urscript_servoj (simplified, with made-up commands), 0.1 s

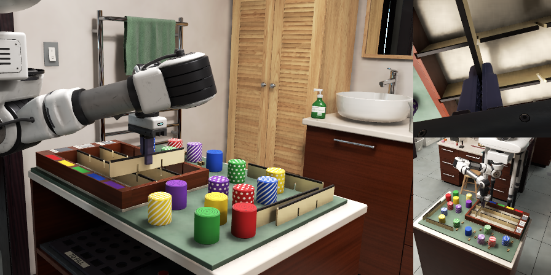R joints 59 106 -84 128 106 -85 70, 605 49 97, 0 0 -100, 1 100 0, 3. Torso joints 622. Base. Camera -63 -834 405, 70 69 -22, 71 -71 3
servoj([1.0238, 1.8414, -1.4662, 2.2386, 1.8519, -1.4846, 1.2232])
rq_move(247)
set_torso([0.622])
set_base([0.000, 0.000, 0.0000])

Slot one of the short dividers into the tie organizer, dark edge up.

servoj([1.0187, 1.8319, -1.4810, 2.2343, 1.8476, -1.4835, 1.2206])
rq_move(254)
set_base([0.000, 0.000, -0.0001])
